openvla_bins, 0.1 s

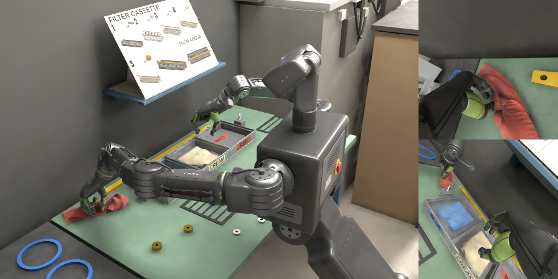R -16 -32 1588, -10 86 50, -98 -18 13, 40, tips 15 20 125, 24 75 126, 6 74 126, -10 40 66, -22 39 60. L -389 243 1461, 16 92 35, 97 -22 12, 12, tips 15 -34 124, 24 -61 125, 6 -61 125, -10 -40 65, -21 -39 59. Base. Camera 915, -5 -88 -48

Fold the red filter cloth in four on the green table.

128 128 128 128 128 128 105 128 128 128 128 128 128 128 128 128 128 128 128 128 128 128 128 129 128 128 128 128 38 128 128 128 128 128 128 128 128 128 128 128 128 128 128 128 128 128 128
